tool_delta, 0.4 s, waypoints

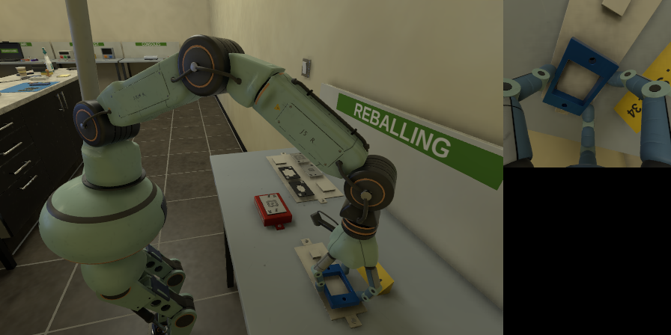R 199 467 350, 0 100 0, 99 0 15, 65, tips 0 -50 147, 30 20 146, -30 19 146. Base. Camera 1352, 0 48 88, 100 -1 0

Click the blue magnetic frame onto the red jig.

R500500497500500500485t500511499i496492499m506491498
